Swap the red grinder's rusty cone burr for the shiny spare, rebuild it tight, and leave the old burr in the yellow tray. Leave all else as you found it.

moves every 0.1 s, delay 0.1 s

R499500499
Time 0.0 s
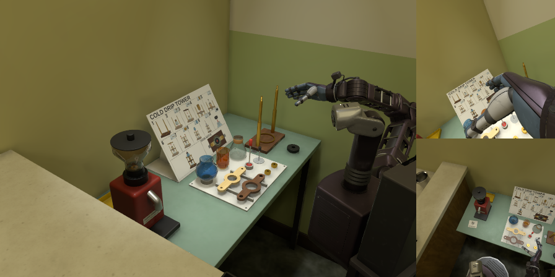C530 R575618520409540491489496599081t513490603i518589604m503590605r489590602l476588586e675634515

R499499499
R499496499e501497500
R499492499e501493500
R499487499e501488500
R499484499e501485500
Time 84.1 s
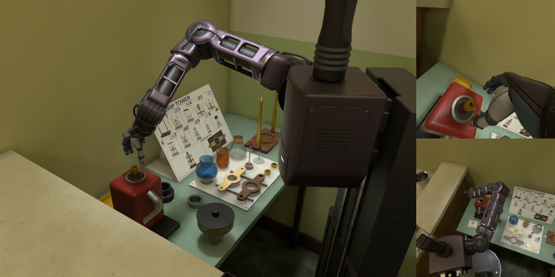C530 R447644470500600500437500577054t512506605i520573606m505572605r491534555l482533550e500563496

R499512496500541500500t500509500i500496500m500495500e476503462
R499512496501546500500t500502500i500495500m500496500e476501456
R499512497501547500500t500503500i500497500e479505457
R500511498500546500500t500503499m500498499e484509464
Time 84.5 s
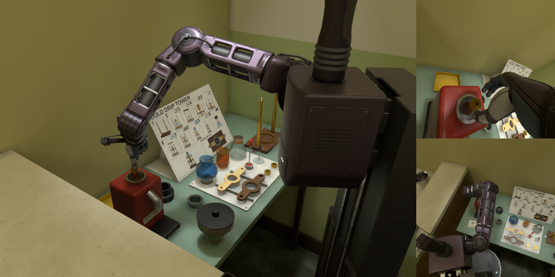C530 R446649469500600500488500599039t513513605i520565606m505564605r491534555l482533550e491564483

R501511499500541500500t500501500m500499500e487512469
R501509499500531500500t500501500e490511475
R501507499500521500500e493509482
R501503498500511500500
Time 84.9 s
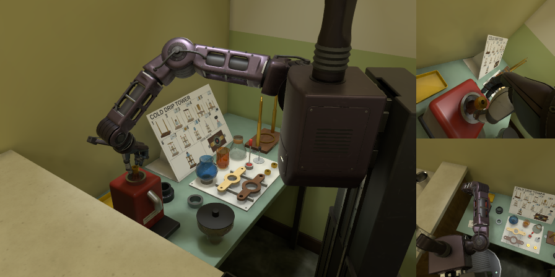C530 R445653469500600500538500592035t513515605i520564606m505563605r491534555l482533550e485568470

R502501499
hold
hold
hold
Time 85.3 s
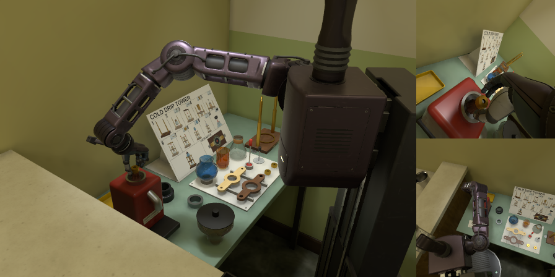C530 R446654469500600500544500590035t513516605i520564606m505563605r491534555l482533550e485569468

Rt500504500i500495500m500496500
R501499498500499500500t500505500i500494500m500495500
Rt500505500i500494500m501495500
R501499499500498500500t500505500i500494500m501495500
Rt500505500i500494500m500495500
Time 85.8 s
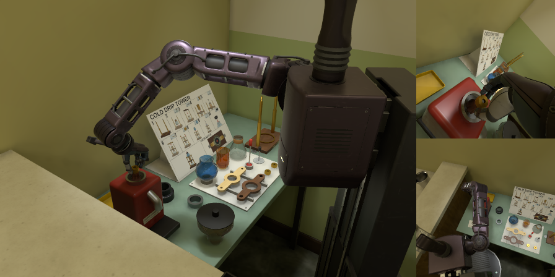C530 R446654469500600499543500590026t513520605i520558606m505558605r491534555l482533550e485569468

R501500499500497500500t500505500i500493500m500495500
R501500499500492500500t500500499i500498500
R501499499500483500500t501508497i499495498m500497498
R501499499500466500500t501515496i498492497m500495497r500500498l500500498
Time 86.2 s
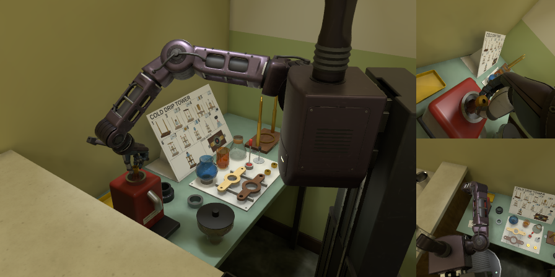C530 R446654469500600499538500592020t513522605i520554606m506554606r491534555l482533550e485568468

R501499499500451501500t501520494i498490496m499493496e508482518
R501499499500443500500r500500497e513488532
R502499499500441500500t500518494l501500498e519500548
R501499499500441500500r500500498e526512559
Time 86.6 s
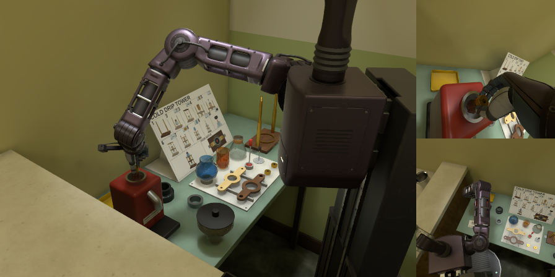C530 R446654469501600500480500598017t514524604i520554605m505553605r491534553l482533548e488563475

R501499499499441501500i499489497r500500498l501501498e533521563
R501499499499441501500e540528562
R501499499500441501500r500500498l500500498e543530555
R501499499500441500500e541526544
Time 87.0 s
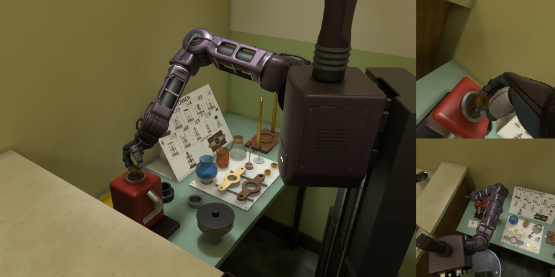C530 R446654468501600499415501553017t513525604i521554606m504554605r492534551l483534546e500569498

R501499499500443500500m501491497r500501498l500500498e531514529
R501499500499456501500
R501499499499471501500
R501499499500480500500
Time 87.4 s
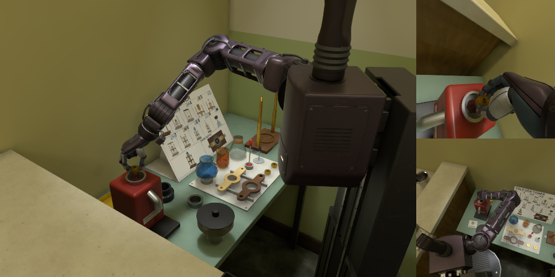C530 R446654469501600500402501482017t512525604i521554606m505555605r492534548l482533544e512575510

R501499499500482500500t502516495r500501499l500501500
R501499499500482500500
R502499499500482500500e492485491
R501499499501481500500
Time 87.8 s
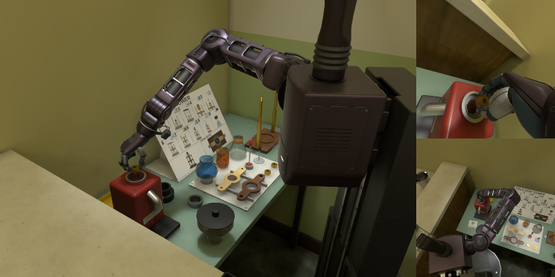C530 R446654469500600500410500457017t512524604i521553606m506555605r492535548l482534543e511570509

R501499499501480500500
R501499499500478500500
R501499499499476500500
R501499499500476500500
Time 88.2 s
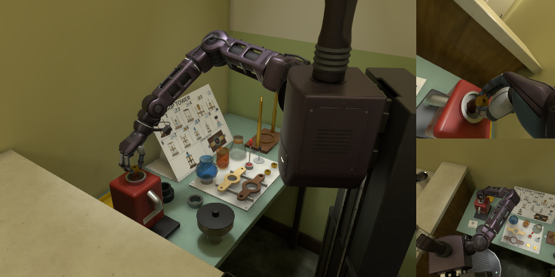C530 R445654469501600501425501434017t512524604i521553606m506554605r492535548l482534543e512574510

R501499499500470500500e500530498
R501499499500457500500
R502499499500446501500
R501499499500441501500e467513465
